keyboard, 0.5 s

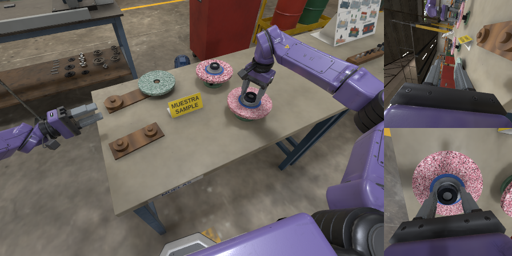R 235 467 526, 0 100 0, -70 0 71, 56. L -327 435 405, 86 0 52, 0 100 0, 36. Base. Head -17 52. Camera 570, 0 79 61, 100 0 0

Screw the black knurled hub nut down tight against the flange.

R> d1 e44 x21
